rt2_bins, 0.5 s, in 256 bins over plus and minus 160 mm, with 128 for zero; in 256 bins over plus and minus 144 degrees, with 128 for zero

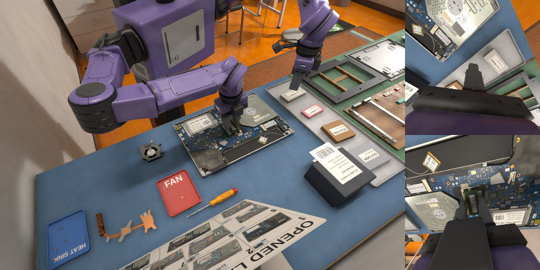R 421 -84 842, 3 8 -100, -33 -94 -9, 29. L 517 130 922, 0 0 -100, -34 94 0, 0. Base. Camera 697 -489 1390, -45 43 -78, 73 68 -4

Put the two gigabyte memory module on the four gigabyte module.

0 129 128 121 128 128 128 186 128 128 128 128 128 128 255 128 128 128
